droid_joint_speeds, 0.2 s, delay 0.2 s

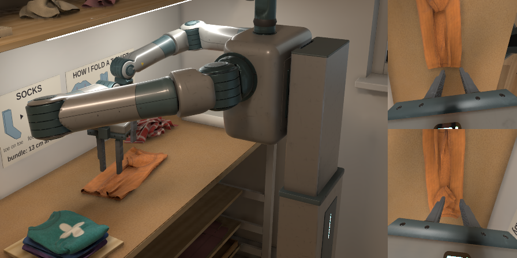R joints 87 20 -100 96 -94 79 -12, 592 -36 112, 0 0 -100, 100 0 0, 46. L joints 82 46 -96 126 -103 83 5, 484 194 109, 3 -2 -100, -97 -23 -2, 46. Torso joints 746. Base. Camera -554 1451 892, 47 -80 -37, -87 -50 -1

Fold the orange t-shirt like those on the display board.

[-0.02, -0.15, 0.03, -0.12, -0.03, 0.00, 0.58, 0.64, -0.09, 0.06, 0.07, 0.20, -0.22, 0.01, 0.71, 0.64, 0.000, 0.000, 0.000, 0.00]
